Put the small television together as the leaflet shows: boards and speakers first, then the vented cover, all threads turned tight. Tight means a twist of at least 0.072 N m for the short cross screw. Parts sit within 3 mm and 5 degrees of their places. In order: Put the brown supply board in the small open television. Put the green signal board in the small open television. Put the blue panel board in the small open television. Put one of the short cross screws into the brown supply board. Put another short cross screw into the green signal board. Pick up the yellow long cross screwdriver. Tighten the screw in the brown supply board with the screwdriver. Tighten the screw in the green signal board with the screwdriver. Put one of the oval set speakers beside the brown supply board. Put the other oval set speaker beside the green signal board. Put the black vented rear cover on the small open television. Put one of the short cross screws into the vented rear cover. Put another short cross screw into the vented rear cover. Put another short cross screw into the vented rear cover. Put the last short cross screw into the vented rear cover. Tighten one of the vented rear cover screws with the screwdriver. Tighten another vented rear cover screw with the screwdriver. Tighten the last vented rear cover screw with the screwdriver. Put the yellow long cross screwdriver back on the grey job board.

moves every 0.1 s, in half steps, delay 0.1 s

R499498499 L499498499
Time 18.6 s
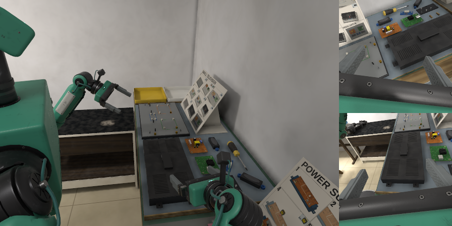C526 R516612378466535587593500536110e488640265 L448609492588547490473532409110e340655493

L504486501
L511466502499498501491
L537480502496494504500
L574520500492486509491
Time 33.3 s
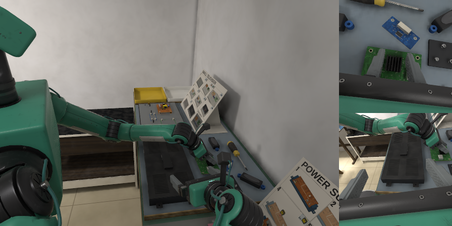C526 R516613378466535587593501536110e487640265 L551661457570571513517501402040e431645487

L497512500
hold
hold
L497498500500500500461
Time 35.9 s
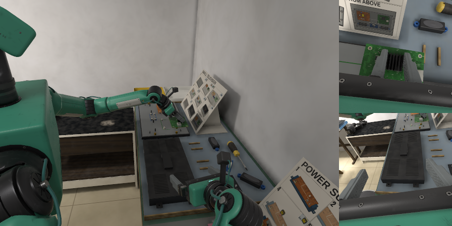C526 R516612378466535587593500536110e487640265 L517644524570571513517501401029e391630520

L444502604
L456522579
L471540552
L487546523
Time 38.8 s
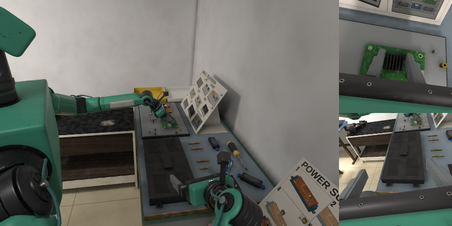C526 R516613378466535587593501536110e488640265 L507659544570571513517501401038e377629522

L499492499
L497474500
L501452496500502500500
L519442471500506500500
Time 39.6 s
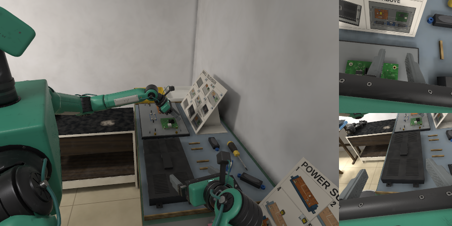C526 R516612378466535587593500536110e488640265 L517648531571571506509500400039e385628522

L577496394500520500500
L576496393500520500500
L577496394500518500500
L576498393500518500500
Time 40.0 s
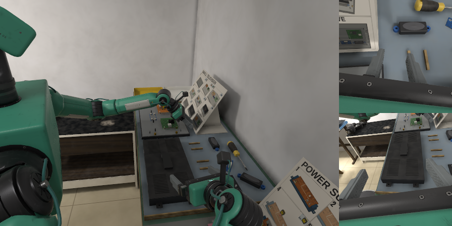C526 R516612378466535587593500536110e488640265 L533648510571571496494500400041e402631517

L576498393500520500503
L574498394500520500500
L576496396499520499500
L576498393499520499500
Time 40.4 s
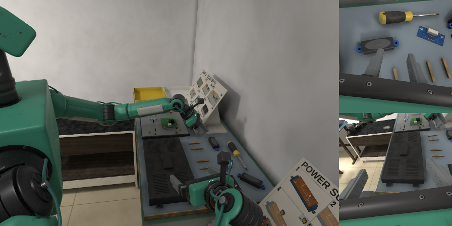C526 R516612378466535587593500536110e487640265 L550648487569571486480500402044e420632508

L574496394500518500500
L573496396500518500500
L570498401500518500503
L555514420500514500500e562490434
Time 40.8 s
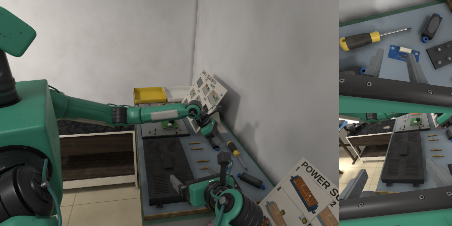C526 R516613378466535587593500536110e487640265 L566648465566571476467499406044e438629495

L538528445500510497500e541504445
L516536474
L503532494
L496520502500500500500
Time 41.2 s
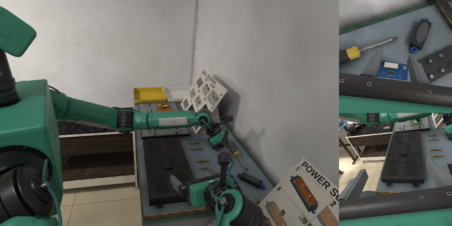C526 R516613378466535587593501536110e487640265 L574654455565571472461499408047e447629485

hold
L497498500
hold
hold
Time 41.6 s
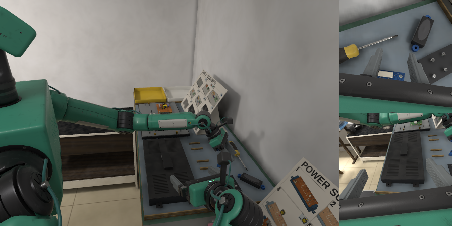C526 R516613378466535587593500536110e487640265 L573656455565571472461499408047e447630484

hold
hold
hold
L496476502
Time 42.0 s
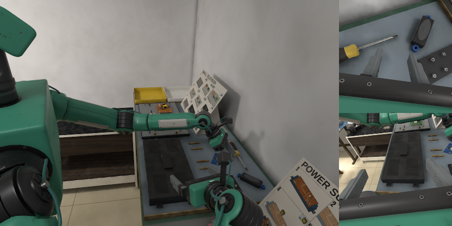C526 R516613378466535587593501536110e487640265 L573656455565571472461499408047e447630484

L492454506
L471452531
L449472554
L447502560
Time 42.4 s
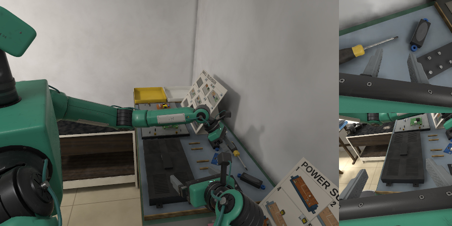C526 R516613378466535587593500536110e487640265 L570649459565571473461500408047e445628488

L458528545500500500500
L477538522
L490534507
L497518500
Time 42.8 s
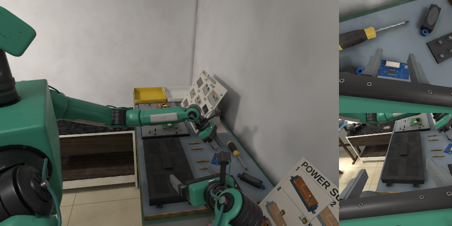C526 R516612378466535587593500536110e487640265 L563654467565571472461500408047e437631495

hold
hold
L497516500
L497534497
L497542497
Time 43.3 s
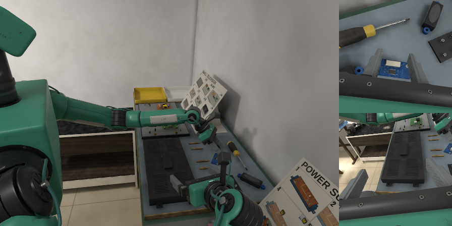C526 R516612378466535587593500536110e487640265 L563657467565571473461500408047e436633494

L497534500
L497528500
L496526502
hold
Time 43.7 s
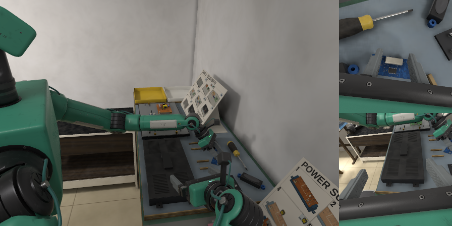C526 R516613378466535587593501536110e487640265 L563665467565571472461500408047e435636492

L497504500
hold
L497498500500498500460
L497498500500498500460
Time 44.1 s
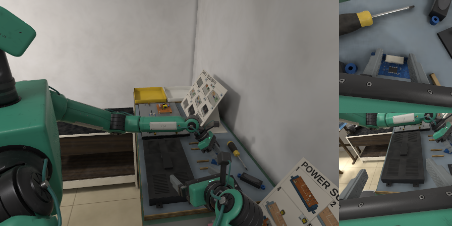C526 R516612378466535587593500536110e487640265 L563667467565571472461500408047e435636492

L497500500500500500463
hold
hold
hold
L499476501
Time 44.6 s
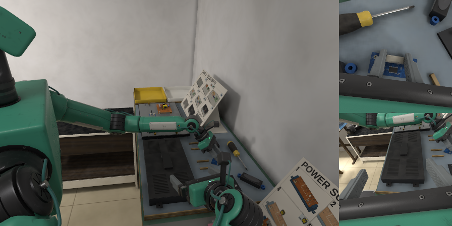C526 R516612378466535587593500536110e487640265 L563667467565571473462500408033e435636492

L497448503
L495412506e507476512
L484400515500498500500
L460412545500492500500
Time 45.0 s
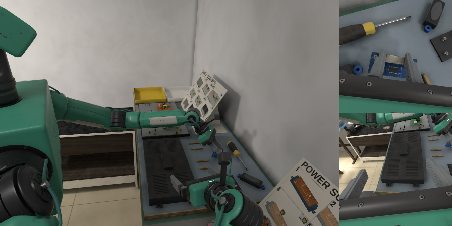C526 R516613378466535587593501536110e487640265 L562655467565571473462500408033e436634494

L435444576500488500500
L420474595499486499500
L414492600499484499500
L413500602500484500500
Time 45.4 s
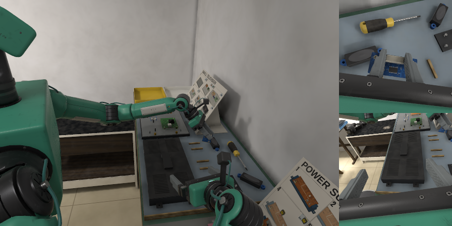C526 R516612378466535587593500536110e487640265 L549645483568571479470500404033e426631505

L413500602500484500500
L413500602500484500500
L413500602499484501500
L414498600500484500500
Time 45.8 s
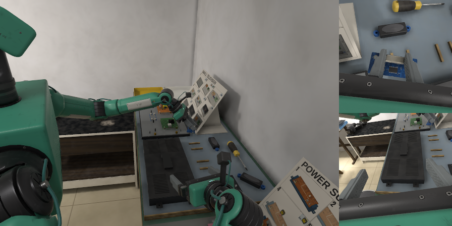C526 R516612378466535587593500536110e487640265 L531645504570571487482500402033e406631515

L414498600500482500500
L413500602500482500500
L414498600500484500500
L414498600500484500500
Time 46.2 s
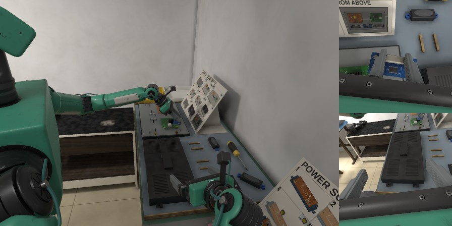C526 R516612378466535587593500536110e487640265 L513645525571570496494500400033e386627522

L413498599500484500500
L411500601500484500500e425474510
L413498599500482500500
L414498598500482500500
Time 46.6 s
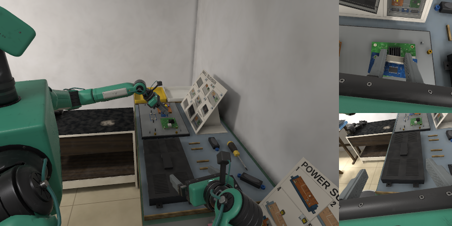C526 R516612378466535587593500536110e487640265 L496645546571570504506499400033e368621526

L417502595500484500500
L434522573500488500500
L458540548501492501500
L479546522
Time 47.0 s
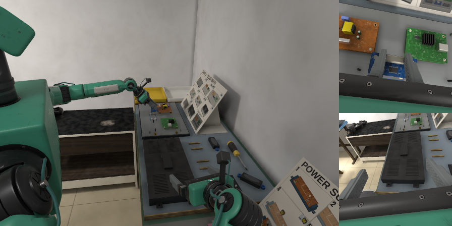C526 R515612378466535587593500536110e487640265 L481648564570571511516499401033e355614527

L493538504
L498520496
hold
L499496499
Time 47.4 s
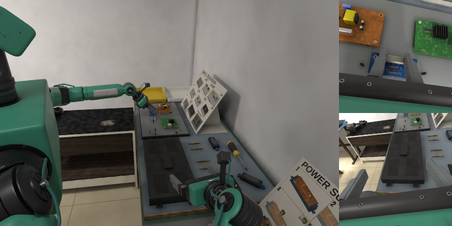C526 R516612378466535587593501536110e487640265 L479655565570571512517500401033e354616526

L499498499
hold
hold
L498498496
L500496494
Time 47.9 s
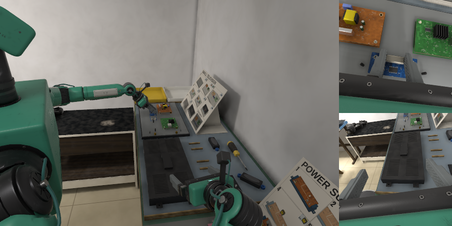C526 R516612378466535587593500536110e487640265 L479655566570571512517500401033e354616526

hold
hold
hold
L500500497
L498504496500498500500
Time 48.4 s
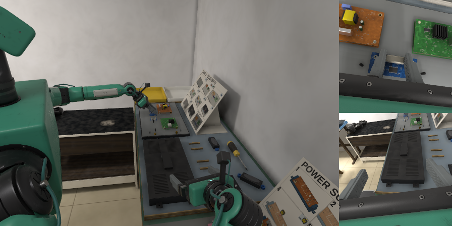C526 R516612378466535587593500536110e487640265 L480655565570571512517500401033e354616526

L498508496
L498510496
L500510497
L499508499
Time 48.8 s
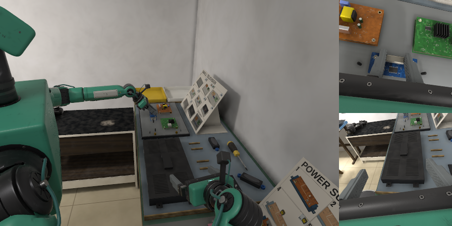C526 R516612378466535587593500536110e487640265 L480657565569571512518500402033e354617526

L499508499
L499508499
L500508497
hold
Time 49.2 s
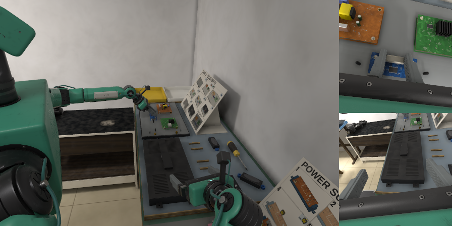C526 R516612378466535587593500536110e487640265 L480659565569571512517500402033e354617525

L497500497
hold
hold
R501478501499500499500 L499498499500500500510
R507466512491502497485 L499496499500500500509
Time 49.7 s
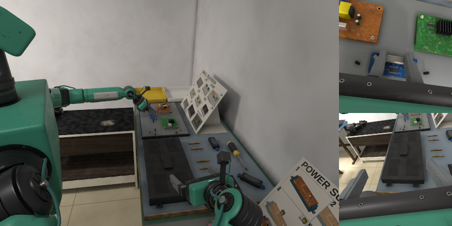C526 R516612378466535587593500536110e487640265 L480659565570571512517500402033e354618525

R528494540476504494500 L499480499
R547536566463506490471 L499460499
R559560583454506487500 L500446500
R564568587449508485486e582470612 L499444499
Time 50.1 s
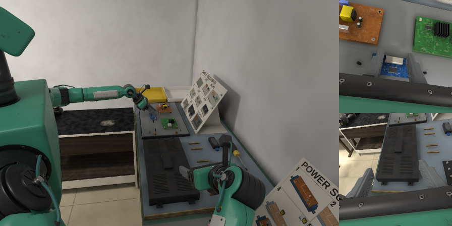C526 R521612386470549582594502533081e499634273 L480656565569571512517500402042e354616526

R564568587447508483500 L499464499
R564568587447508483486 L497490497
R565566586447508483500
R564566584447510483486 L499502499
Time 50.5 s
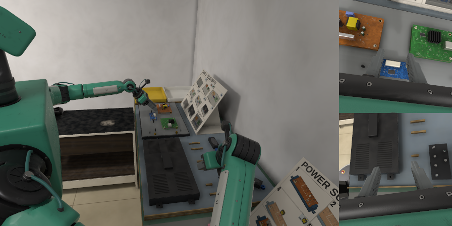C526 R535627404480578559596504528053e514627296 L480649565569571512517500402042e354614527

R565564583447510483500
R565564583447508483485
R564564581449508485500 L498496496
R559564574453508486500
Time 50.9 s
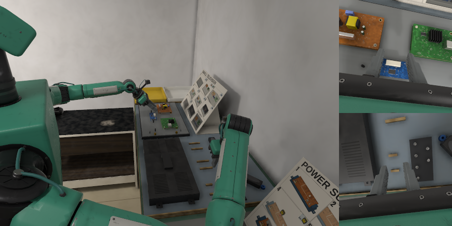C526 R549641422492596526598503521023e522617325 L480650565569571512517500402042e354614526

R540568551467506488500
R521572525481502491500
R509564505493502496500
R501546499
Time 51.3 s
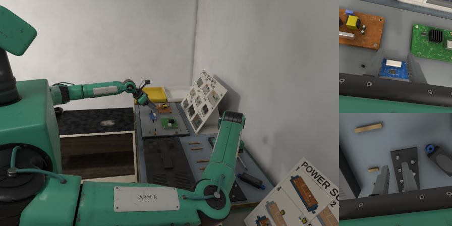C526 R558655434499600501599501517024e521611349 L480650565569571512517500402042e354614527

R499522499
hold
R499500499
R497500497e496508507
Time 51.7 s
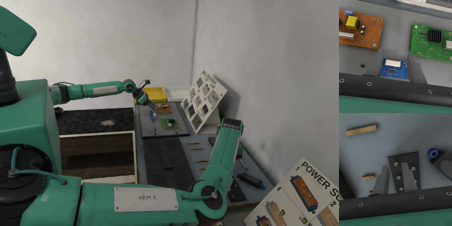C526 R559661434500600500599500516024e519613350 L480650565569571512517500402042e354614526

hold
hold
hold
hold
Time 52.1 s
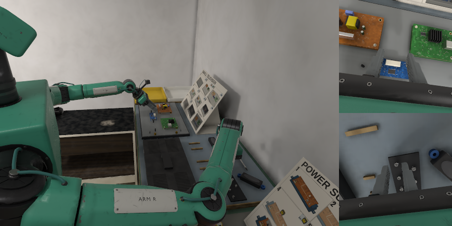C526 R558661434500600500599500516024e519614350 L480650565569571512517500402042e354614527

R498496496
R497496494
hold
R498498496
hold
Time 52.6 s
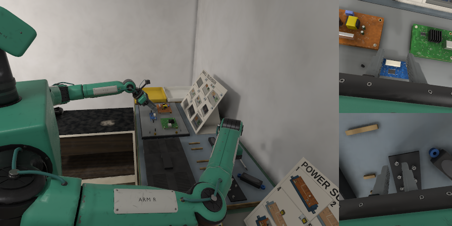C526 R558661434500600500599500516024e519614349 L480650565569571512517500402042e354614527

hold
R500512497
R503528497499498499500
R503532497
R501524496
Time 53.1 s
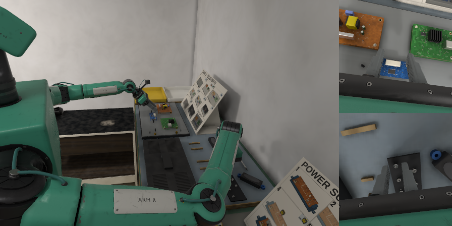C526 R559665434500600499599500517024e519615350 L480650565569571512517500402042e354614527

R498512496
hold
hold
R499498499500500500476
hold
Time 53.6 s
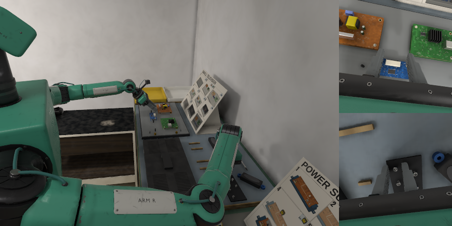C526 R559668434500600499598500517024e518616350 L480650565569571512517500402042e354614527

hold
hold
hold
hold
R500476497
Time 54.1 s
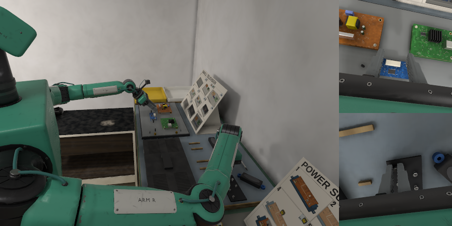C526 R559668434500600499598500517008e518616350 L480650565569571512517500402042e354614527

R498452496
R496420496
R490404493
R471398484
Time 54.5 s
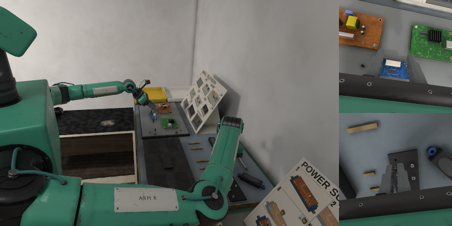C526 R559656433501600499599500517008e520612349 L480650565569571512517500402042e354614527

R451406473
R440426468e518466460
R441448469e518458457
R452466475e516456466
